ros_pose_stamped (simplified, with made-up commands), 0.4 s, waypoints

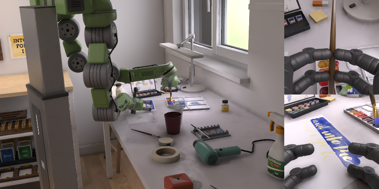R 453 139 21, 77 52 -36, 56 -83 0, 46, tips 18 -31 131, 18 31 131, -18 31 131, -18 -31 131. L 658 158 81, 48 62 -62, 79 -61 0, 1, tips 19 9 130, 18 -8 131, -18 -9 130, -18 10 130. Base. Camera -527 -1574 649, 48 84 -27, 86 -51 -5
right_pose: {position: {x: 0.4531, y: 0.1389, z: 0.0210}, orientation: {x: -0.790, y: -0.240, z: -0.539, w: 0.164}}
right_gripper: {position: 0.0459}
right_thumb: {thumb_x: 0.0183, thumb_y: -0.0311, thumb_z: 0.1307}
right_index: {index_x: 0.0184, index_y: 0.0307, index_z: 0.1308}
right_middle: {middle_x: -0.0184, middle_y: 0.0312, middle_z: 0.1307}
right_ring: {ring_x: -0.0184, ring_y: -0.0306, ring_z: 0.1309}
left_pose: {position: {x: 0.6576, y: 0.1575, z: 0.0814}, orientation: {x: -0.807, y: -0.396, z: -0.393, w: 0.191}}
left_gripper: {position: 0.0013}
left_thumb: {thumb_x: 0.0186, thumb_y: 0.0091, thumb_z: 0.1305}
left_index: {index_x: 0.0184, index_y: -0.0082, index_z: 0.1310}
left_middle: {middle_x: -0.0184, middle_y: -0.0090, middle_z: 0.1296}
left_ring: {ring_x: -0.0184, ring_y: 0.0101, ring_z: 0.1297}
base: {forward: 0.0000, left: 0.0000, turn_left: 0.000}

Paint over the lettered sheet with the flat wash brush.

right_pose: {position: {x: 0.4532, y: 0.1363, z: 0.0062}, orientation: {x: -0.792, y: -0.235, z: -0.540, w: 0.158}}
right_gripper: {position: 0.0460}
right_thumb: {thumb_x: 0.0183, thumb_y: -0.0313, thumb_z: 0.1302}
right_index: {index_x: 0.0184, index_y: 0.0307, index_z: 0.1303}
right_middle: {middle_x: -0.0184, middle_y: 0.0388, middle_z: 0.1335}
right_ring: {ring_x: -0.0184, ring_y: -0.0446, ring_z: 0.1339}
left_pose: {position: {x: 0.6641, y: 0.1557, z: 0.0799}, orientation: {x: -0.807, y: -0.395, z: -0.394, w: 0.193}}
left_gripper: {position: 0.0000}
left_thumb: {thumb_x: 0.0185, thumb_y: -0.0089, thumb_z: 0.1172}
left_index: {index_x: 0.0184, index_y: 0.0198, index_z: 0.1087}
left_middle: {middle_x: -0.0184, middle_y: 0.0200, middle_z: 0.1037}
left_ring: {ring_x: -0.0184, ring_y: -0.0198, ring_z: 0.1056}
base: {forward: -0.0002, left: -0.0002, turn_left: 0.000}
